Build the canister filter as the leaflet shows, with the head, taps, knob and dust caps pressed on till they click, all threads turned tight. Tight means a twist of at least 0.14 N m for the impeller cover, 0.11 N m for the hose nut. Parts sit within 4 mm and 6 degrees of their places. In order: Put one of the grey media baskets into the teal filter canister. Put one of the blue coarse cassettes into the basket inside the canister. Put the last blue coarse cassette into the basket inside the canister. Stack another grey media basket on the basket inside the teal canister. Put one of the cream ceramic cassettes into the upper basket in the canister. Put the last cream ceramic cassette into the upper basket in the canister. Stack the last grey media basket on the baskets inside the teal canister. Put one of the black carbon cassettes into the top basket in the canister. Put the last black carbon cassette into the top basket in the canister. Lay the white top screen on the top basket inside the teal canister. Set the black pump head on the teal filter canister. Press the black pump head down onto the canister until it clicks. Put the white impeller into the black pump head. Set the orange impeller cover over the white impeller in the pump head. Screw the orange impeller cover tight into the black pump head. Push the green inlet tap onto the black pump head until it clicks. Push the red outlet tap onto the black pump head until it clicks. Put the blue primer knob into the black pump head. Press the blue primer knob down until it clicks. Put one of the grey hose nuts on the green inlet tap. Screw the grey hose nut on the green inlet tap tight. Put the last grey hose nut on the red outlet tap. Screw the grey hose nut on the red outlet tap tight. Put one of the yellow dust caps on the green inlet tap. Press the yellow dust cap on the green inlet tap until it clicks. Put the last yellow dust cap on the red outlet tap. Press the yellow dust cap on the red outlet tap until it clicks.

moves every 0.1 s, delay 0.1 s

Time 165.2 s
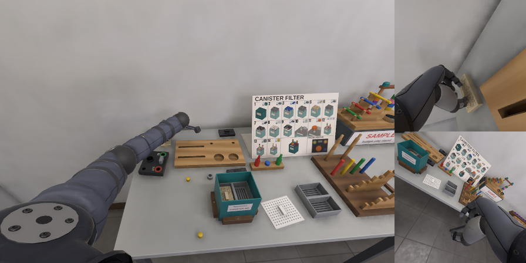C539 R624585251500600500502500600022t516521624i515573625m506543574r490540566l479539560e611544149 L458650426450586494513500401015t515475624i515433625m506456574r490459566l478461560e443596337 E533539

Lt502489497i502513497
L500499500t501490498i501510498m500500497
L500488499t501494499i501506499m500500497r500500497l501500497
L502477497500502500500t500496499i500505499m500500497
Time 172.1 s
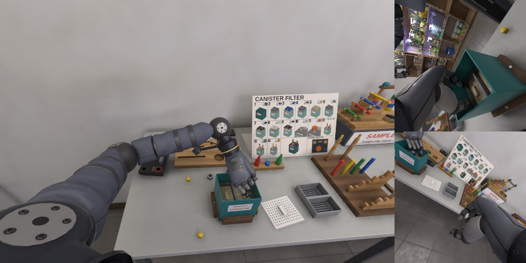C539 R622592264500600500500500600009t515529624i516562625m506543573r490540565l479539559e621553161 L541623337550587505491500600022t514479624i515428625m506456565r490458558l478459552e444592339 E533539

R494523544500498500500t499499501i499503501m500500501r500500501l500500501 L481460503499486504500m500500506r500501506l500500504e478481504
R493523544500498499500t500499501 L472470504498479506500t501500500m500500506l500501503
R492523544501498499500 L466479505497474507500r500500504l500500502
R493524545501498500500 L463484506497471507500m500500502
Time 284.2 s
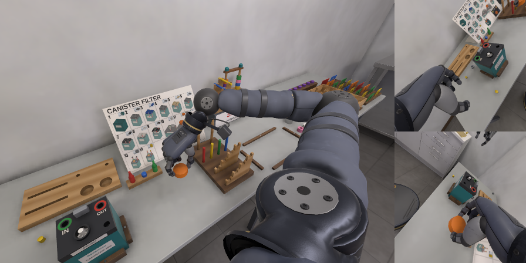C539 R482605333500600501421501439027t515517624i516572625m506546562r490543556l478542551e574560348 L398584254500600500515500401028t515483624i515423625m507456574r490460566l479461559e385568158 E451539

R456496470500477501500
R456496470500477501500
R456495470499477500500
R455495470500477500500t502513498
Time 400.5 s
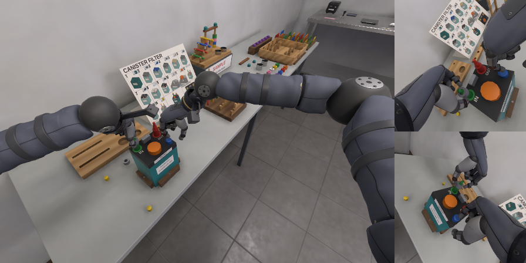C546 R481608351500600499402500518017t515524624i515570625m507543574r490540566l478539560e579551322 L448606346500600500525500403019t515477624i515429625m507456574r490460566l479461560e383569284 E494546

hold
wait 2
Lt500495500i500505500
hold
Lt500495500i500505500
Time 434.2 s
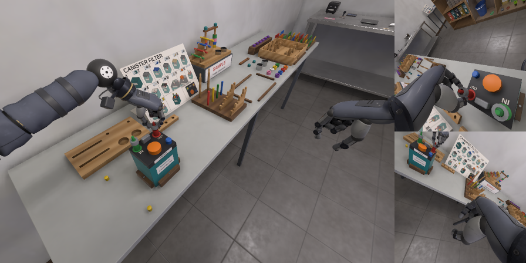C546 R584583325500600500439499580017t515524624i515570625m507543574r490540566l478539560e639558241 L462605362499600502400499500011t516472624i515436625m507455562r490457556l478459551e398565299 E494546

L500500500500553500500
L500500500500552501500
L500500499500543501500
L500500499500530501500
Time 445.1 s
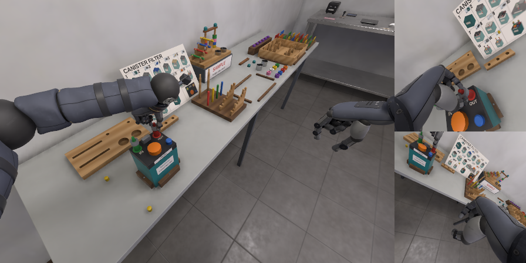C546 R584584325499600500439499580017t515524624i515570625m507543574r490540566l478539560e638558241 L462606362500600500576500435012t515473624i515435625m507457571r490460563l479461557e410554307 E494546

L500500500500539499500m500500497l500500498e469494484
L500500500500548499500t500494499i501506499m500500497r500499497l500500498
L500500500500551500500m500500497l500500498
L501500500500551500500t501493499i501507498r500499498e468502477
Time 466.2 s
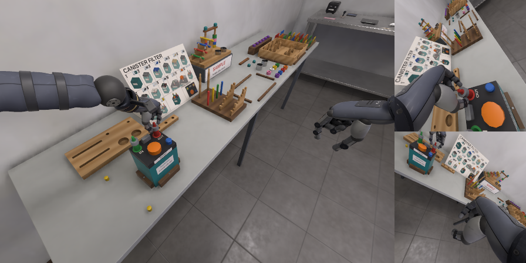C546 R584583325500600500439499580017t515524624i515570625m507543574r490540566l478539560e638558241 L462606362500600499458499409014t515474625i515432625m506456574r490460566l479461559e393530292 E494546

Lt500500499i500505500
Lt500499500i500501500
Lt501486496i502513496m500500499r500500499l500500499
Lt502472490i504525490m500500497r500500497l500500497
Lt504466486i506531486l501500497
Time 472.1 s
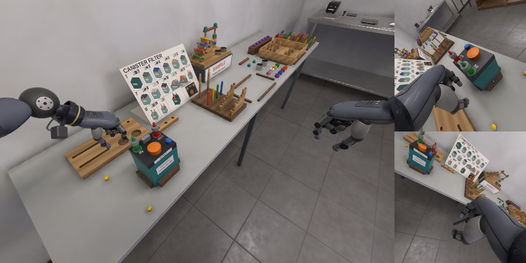C546 R584583325499600500439499580017t515524624i515570625m507543574r490540566l478539560e639558241 L426613345500600500420500439019t515477625i515429625m506456574r490460566l479461559e367555261 E494546

L467535484499485500500
L474541487499489500500
L482543491500492501500
L489542495500495501500
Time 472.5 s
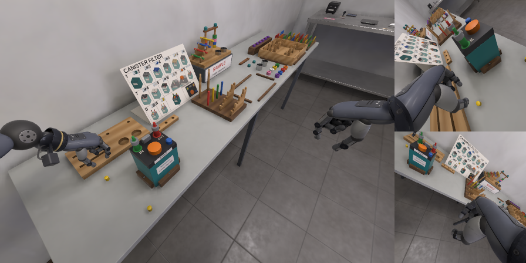C546 R584583325500600500439499580017t515524624i515570625m507543574r490540566l478539560e639558241 L413630338500600499434500425019t515477625i515429625m506456574r490460566l479461559e364559252 E494546

L495536498
L499528499
L500516500
hold
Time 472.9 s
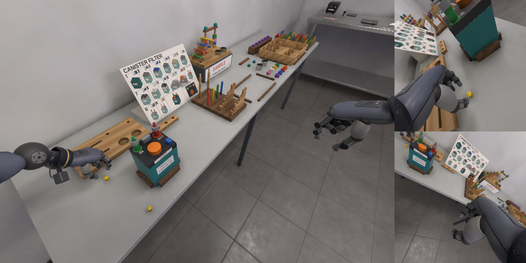C546 R584583325500600500439499580017t515524624i515570625m507543574r490540566l478539560e639558241 L411644337500600499436499423019t515477625i515429625m506456574r490460566l479461559e365562254 E494546

L500500500
hold
Lt500499500
L500507500t500495499i500503500
L500515500t500499500i500500501
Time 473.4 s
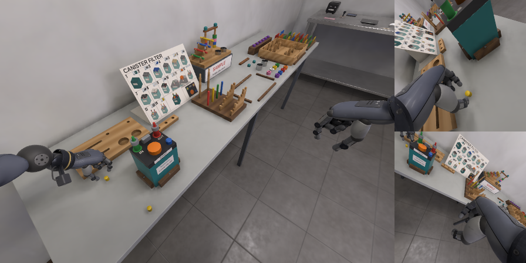C546 R584583325500600500439499580017t515524624i515570625m507543574r490540566l478539560e639558241 L411645337500600499436500423019t515476625i515429625m506456574r490460566l479461559e365563254 E494546

L501517499t500495499i500504500e502502506
L500513500t500502500i500501500
L500507500501499500500i500501500
hold
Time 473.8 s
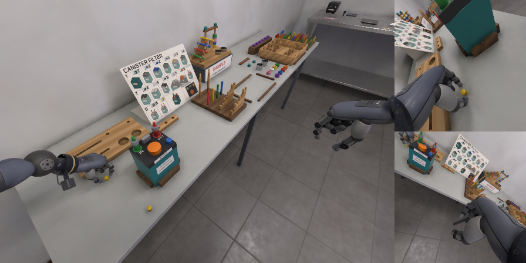C546 R584583325500600500439499580017t515524624i515570625m507543574r490540566l478539560e639558241 L411651337500600499437500423015t515474624i515431625m506456574r490460566l479461559e366564256 E494546

L500500500500500500500t500501500
L500500500
hold
Lt500498500i500503500
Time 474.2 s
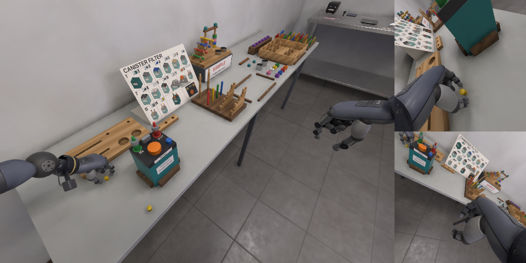C546 R584583325500600500439499580017t515524624i515570625m507543574r490540566l478539560e639558241 L411652337500600500437500422017t515476624i515431626m506456574r490460566l479461559e366564257 E494546

Lt500496500i500506500
Lt500496500
Lt500496500i500506500
Lt500496500i501506500
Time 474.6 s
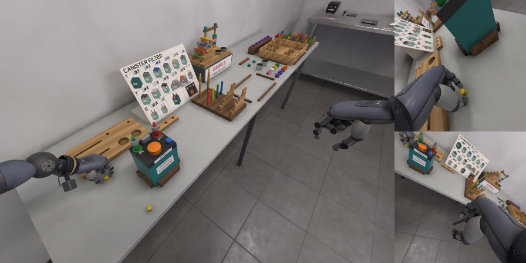C546 R584583325500600500439499580017t515524624i515570625m507543574r490540566l478539560e639558241 L411652337500600500437500422010t515472624i515437626m506456574r490460566l479461559e366564257 E494546

Lt500496500i501506500
Lt500496500i501506500
Lt500496500i500505500
Lt500497499i500505498
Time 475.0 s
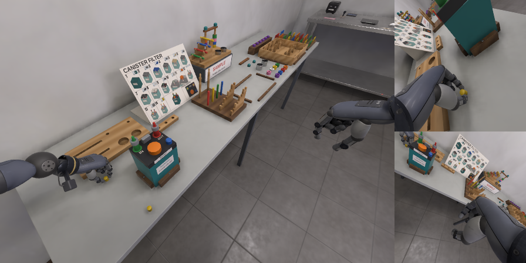C546 R584583325500600500439499580017t515524624i515570625m507543574r490540566l478539560e639558241 L411651337500600500437500422005t515469625i516441627m506456574r490460566l479461559e366564256 E494546

Lt500493498i501509497m500500498r500500498l500500498
L500499500t501489496i502512495m500500497r500500497l501500497
L500491500i502510496
L500480500t501488497i502512496m500500497r500500497l501499497
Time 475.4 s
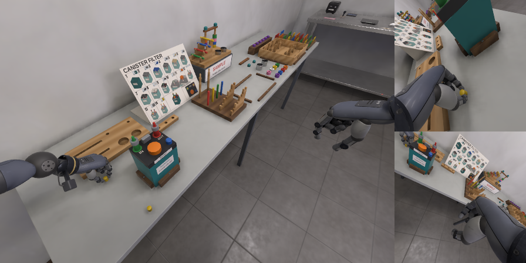C546 R584583325500600500439500580017t515524624i515570625m507543574r490540566l478539560e639558241 L411650337500600500437500423003t515468624i516443625m506456572r490460563l479461557e366564256 E494546

L503468500i502511496m500500497r500500497
L506460501m500500497l500500498
L512456503t502488497m500500497r500500497l500500498
L516456504
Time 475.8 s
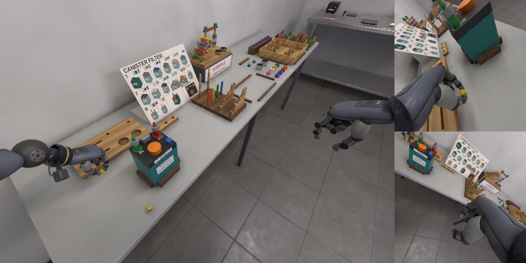C546 R584583325500600500439499580017t515524624i515570625m507543574r490540566l478539560e639558241 L414634337500600500437500422003t514468624i517443625m506456568r490460560l479460554e364559253 E494546

L522459505500501500500m500500497r500499497l500499498
L526461506e502487511
L528463507m500500497l500499498
L529463507499501500500m500500497r499499498
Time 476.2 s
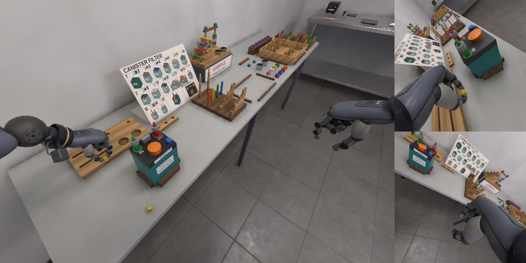C546 R584583325500600500439499580017t515524624i515570625m507543574r490540566l478539560e639558241 L424616340500600500436500423003t514468624i517443625m506456565r491459558l479459552e365554256 E494546

L530464507
L530464507
L530463507t503488496m500499499r500498499l500499500
L529463506500501499500
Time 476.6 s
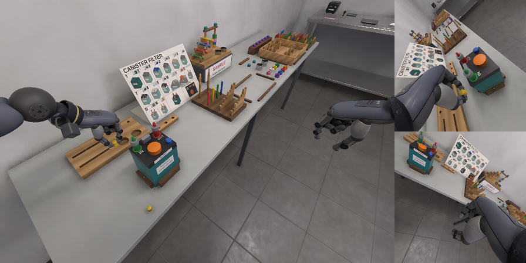C546 R584583325500600500439500580017t515524624i515570625m507543574r490540566l478539560e639558241 L438600343500600499436499423003t515468624i517443625m506456563r490458556l478459551e369549265 E494546

L528471506e512485521
L526481506
L517498504
L506513502
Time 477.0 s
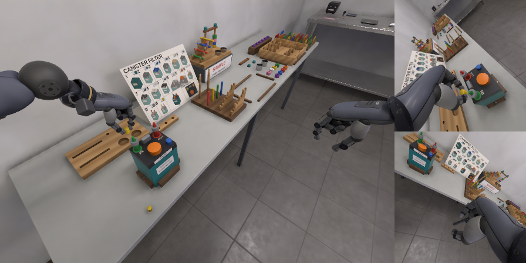C546 R584583325500600500439499580017t515524624i515570625m507543574r490540566l478539560e638558241 L448592345500600499435500424003t515467624i517443626m506455562r490457556l478458551e373545273 E494546

L500514500
hold
hold
hold
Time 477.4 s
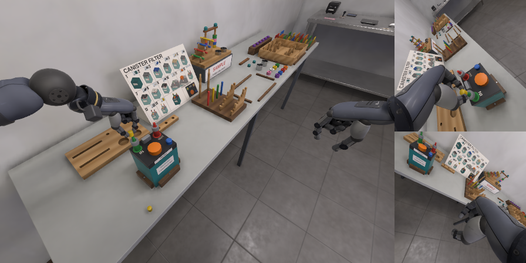C546 R584583325500600500439500580017t515524624i515570625m507543574r490540566l478539560e639558241 L448596345501600499435500424003t515467624i517443626m506455562r490457556l478458551e373547273 E494546

hold
L499502500502500500500
L499504500504500499500
L499505500504500498500
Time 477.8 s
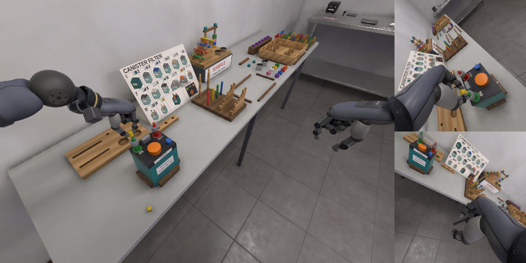C546 R584583325500600500439499580017t515524624i515570625m507543574r490540566l478539560e638558241 L448597345501600502435502424003t515467624i517443626m506455562r490457556l478458551e373547272 E494546

L500506499
L500506499
L500506500
L500506501
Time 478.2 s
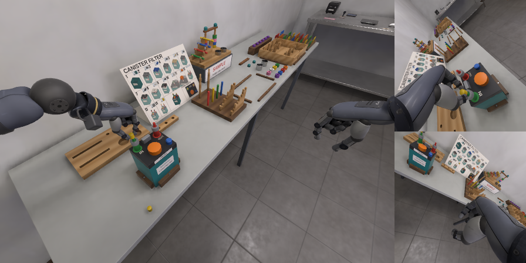C546 R584583325500600500439499580017t515524624i515570625m507543574r490540566l478539560e638558241 L448599345502600504435505424003t515468624i517443625m506455562r490457556l478458551e372549271 E494546

L500507500
L500509500
L499500501
hold
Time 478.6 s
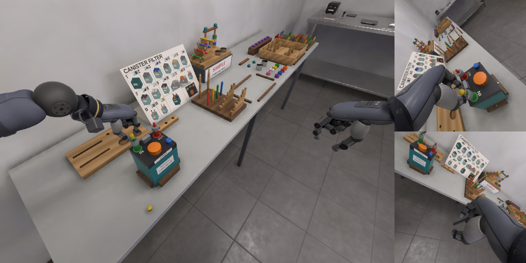C546 R584583325500600500439499580017t515524624i515570625m507543574r490540566l478539560e638558241 L448600346502600504435505424004t516468624i517444625m506455562r490457556l478458551e372549272 E494546

hold
hold
hold
hold
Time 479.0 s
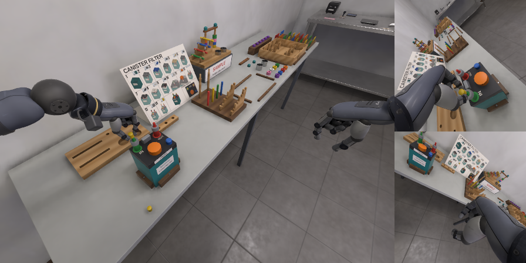C546 R584583325500600500439499580017t515524624i515570625m507543574r490540566l478539560e639558241 L448599346502600504435504424004t516468624i517444625m506455562r490457556l478458551e372549272 E494546

L501493500
L501488500
L500490500
hold
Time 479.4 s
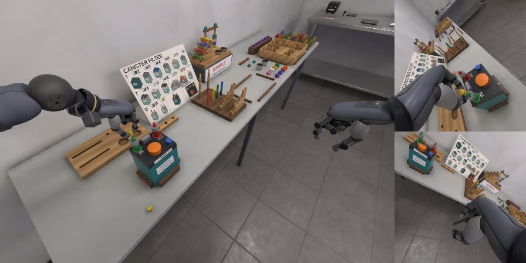C546 R584583325500600500439499580017t515524624i515570625m507543574r490540566l478539560e639558241 L448596346502600504435504424004t516468624i517444625m506455562r490457556l478458551e372548271 E494546

hold
hold
hold
hold
L500502500498500499500
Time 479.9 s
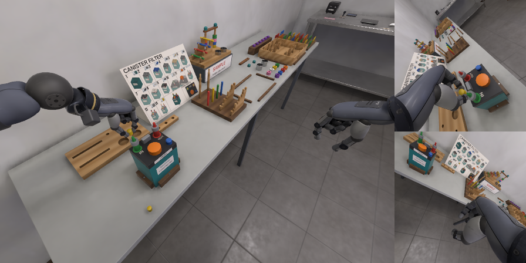C546 R584583325500600500439499580017t515524624i515570625m507543574r490540566l478539560e639558241 L448596346502600504435504424004t516468624i517443625m506455562r490457556l478458551e372548271 E494546

L500505501495500497500
L500506502494500496500
L501505502495500497500
L501505501496500498500
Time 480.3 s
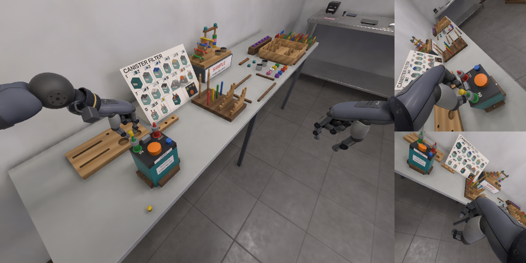C546 R584583325500600500439499580017t515524624i515570625m507543574r490540566l478539560e639558241 L448598346507600497435502424004t516468624i517443625m506455562r490457556l478458551e373549273 E494546

L500506500
L500506499
L499505499
L499505500
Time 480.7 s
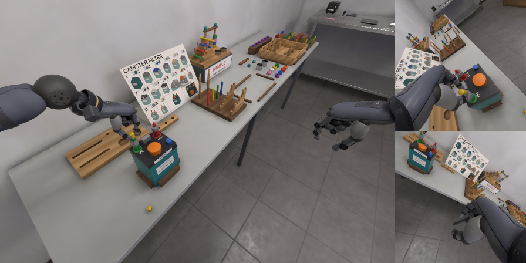C546 R584583325500600500439499580017t515524624i515570625m507543574r490540566l478539560e638558241 L449600346508600494435501424004t516468624i517443625m506455562r490457556l478458551e373550273 E494546

L500506500
L501506500
hold
L500501499
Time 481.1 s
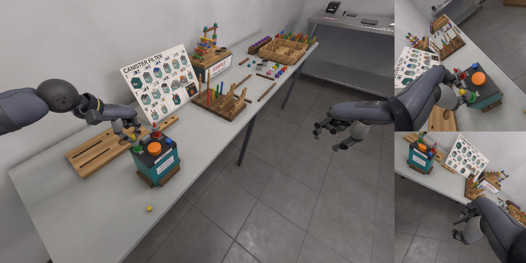C546 R584583325500600500439499580017t515524624i515570625m507543574r490540566l478539560e639558241 L449602346508600494435501424004t516468624i517443625m506455562r490457556l478458551e373551273 E494546

hold
hold
L500500500t502490497i501509497
Lt501496499i500503499
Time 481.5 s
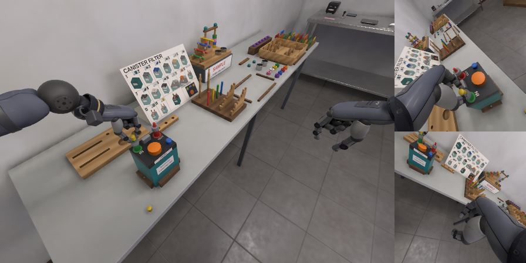C546 R584583325500600500439499580017t515524624i515570625m507543574r490540566l478539560e639558241 L449603346508600495435501424004t516468624i517443625m506455562r490457556l478458551e373551273 E494546

Lt500501500i500499500
L500498500t500502500i500498500
L501491500502500503500t500503500i500497500
L501485499504500506500t500504500i500496500
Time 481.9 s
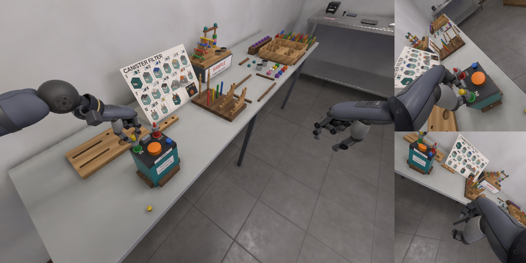C546 R584583325500600500439499580017t515524624i515570625m507543574r490540566l478539560e639558241 L448602346507600495435501424007t516469624i516441626m506455562r490457556l478458551e373550273 E494546

L502485500504500505500t500505500i499493500m500500502r500501502l500500502
L503490502503500503500t500502501m500502507r500502506l501502505
L506496507m500501505r500502504l500501503e506492508
L508500511500500501500t500499500m500501507r500503504l501502505e508495512
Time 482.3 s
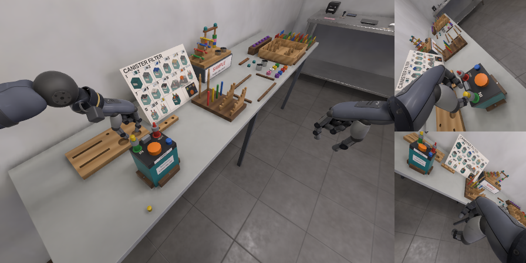C546 R584583325500600500439499580017t515524624i515570625m507543574r490540566l478539560e638558241 L449597347501600500435500424013t515474624i515434626m506456566r490459559l478459554e374547275 E494546

L506504508m500499504r500502504e506499509
L503507503m500499504l501501504e502501503
L500508500m500500502l500500502e500505501
L499511499m500500502r500500502e499507500
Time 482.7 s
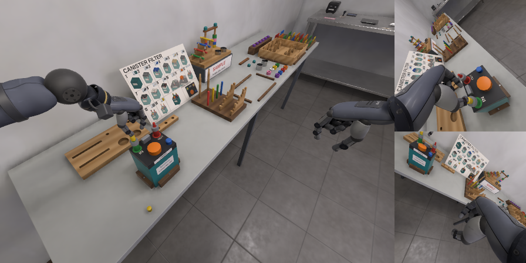C546 R584583325500600500439499580017t515524624i515570625m507543574r490540566l478539560e638557241 L451598350500600500435500424014t516473624i515433626m506456572r490461564l479461558e376547278 E494546

L498516500r500499501l500500501e499504499
L498519500m500500502r500499501e499506499
L499521501t499501501r500499501
hold
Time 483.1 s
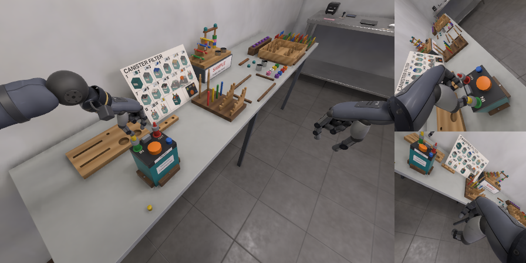C546 R584583325499600501439499580017t515524624i515570625m507543574r490540566l478539560e638558242 L451599350500600501435501424012t515472623i515433626m507456574r490460565l478461560e376548279 E494546

L498514501t500501502
L498506501
L498498502
L498492501
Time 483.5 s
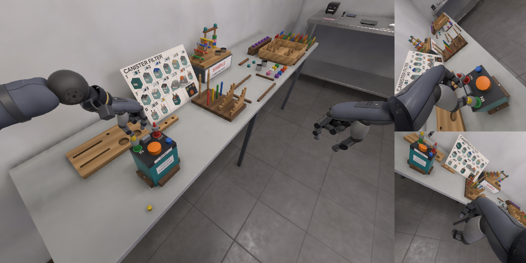C546 R584583325500600500439499580017t515524624i515570625m507543574r490540566l478539560e638558241 L451598349499600499435499424012t515472624i515433626m507456574r490460566l478461560e376547278 E494546

L499491499
hold
hold
Lt500499499
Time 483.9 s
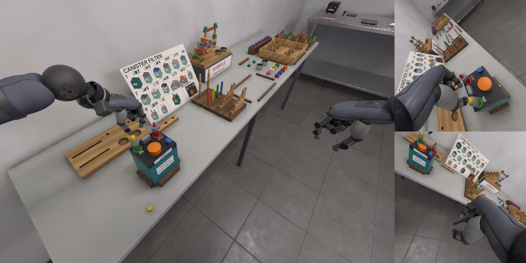C546 R584583325500600500439499580017t515524624i515570625m507543574r490540566l478539560e639558241 L451596349500600500435500424013t515473625i515433626m507456574r490460566l478461560e376547278 E494546

L500500501
hold
R494502498500499500500 L499494499
R484507497500497500500 L498484497
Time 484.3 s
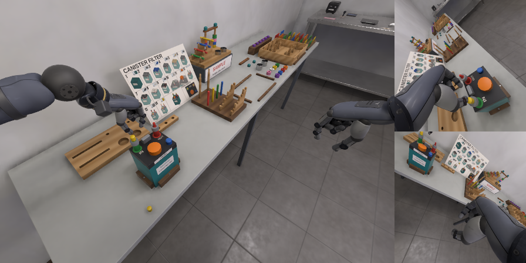C546 R584583325500600500439499579017t515524624i515570625m507543574r490540566l478539560e639558241 L451596349500600500435500424012t515472624i515433626m507456574r490460566l478461560e376546277 E494546

R472512496500495500500 L490479491500499500500
R462516495500494500500 L477483481500497500500
R456518494500493500500 L467489473500495500500
R453519493501492500500 L463493469500495500500e480501458
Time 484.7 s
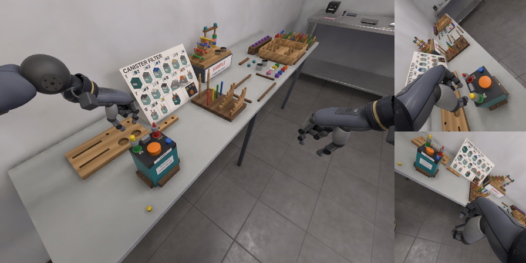C546 R570589323500600500433500574017t515524624i515570625m507543574r490540566l478539560e638555248 L444588343500600500438500422012t515472624i515433626m507456574r490460566l478461560e370545267 E494546

R452519493501492501500 L462496468500495500500e481502453
R453520493500492501500 L463497469500495500500
R454520494500492500500 L464497469499495500500
R454520494500492500500 L463496469499495500500
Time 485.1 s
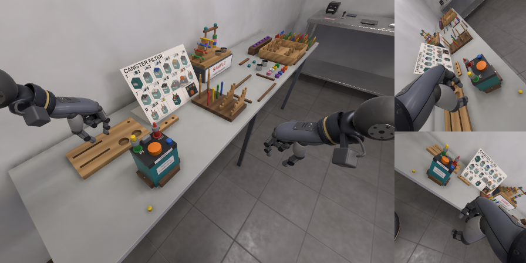C546 R550598320500600500425499566017t515524624i515570625m507543574r490540566l478539560e636552265 L428586330500600501444501417012t515472624i515433626m507456574r490460566l478461560e363548246 E494546

R453520494500492500500e482494550 L462497469499495500500
R453520493500491500500e478494551 L462496469500494500500
R453519494500491501500e472498551 L465497470500495500500
R453519494500492501500e468504550 L468497472499496500500
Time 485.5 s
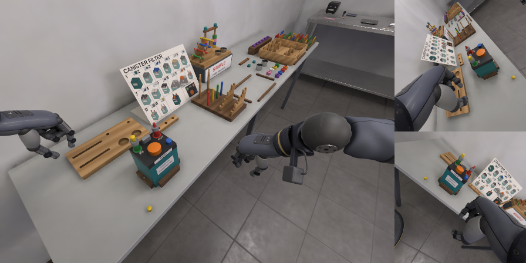C546 R529607317500600500417500555017t515524624i515570625m507543574r490540566l478539560e626550287 L412585316500600501451501413012t515472624i515433626m507456574r490460566l478461560e362553224 E494546

R454520494501492500500e464508548 L473497477499496500500
R454520494501492500500e459510545 L478498482500497500500
R453520494500492500500e457512540 L486499489500498500500e503503486
R453519494500492501500e455514535 L494500495e502502494
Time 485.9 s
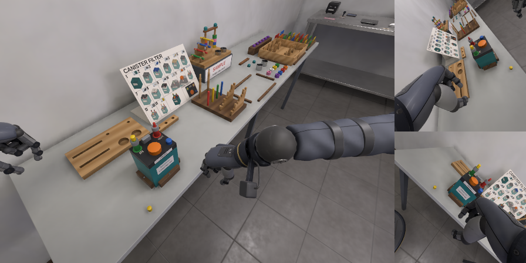C546 R508616314500600500410500544017t515524624i515570625m507543574r490540566l478539560e607554308 L401583306500600501456501410012t515472624i515433626m507456574r490460566l478461560e364557213 E494546

R454519494500492501500e454516530 L499500499e501502502
R454520494500492500500e452517526
R454520494500492500500e453516522
R454519494501492501500e453515517
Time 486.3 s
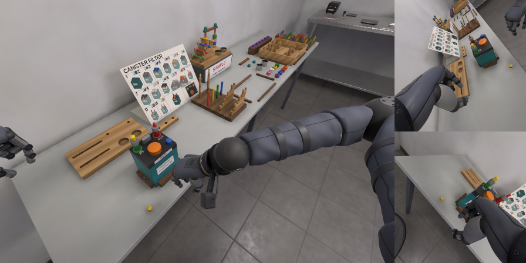C546 R488624311500600499406500533017t515524624i515570625m507543574r490540566l478539560e586561319 L400583306500600500456501410012t515472624i515433626m507456574r490460566l478461560e364557212 E494546

R453519494501492501500
R453520493500492500500
R458522494500493500500
R466524495500494501500
